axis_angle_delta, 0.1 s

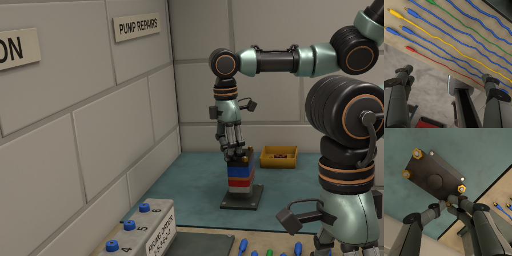R 521 -406 140, 0 0 -100, -26 97 0, 2, tips 0 -12 145, 12 8 146, -12 6 146. L 546 237 162, 0 0 -100, 0 -100 0, 126, tips 0 75 145, 12 -74 147, -12 -74 147. Base. Camera 789 687 521, -15 -95 -26, -98 18 -8

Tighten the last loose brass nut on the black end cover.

right position: 0.0 0.0 0.1; rotation: 0.00 0.00 -1.00 28.5; gripper: 0.0; thumb: 0.0 1.2 -0.5; index: 0.0 -0.7 -0.3; middle: 0.0 -0.8 -0.4
left position: 0.0 0.0 0.0
base: 0.0 0.0 0.0
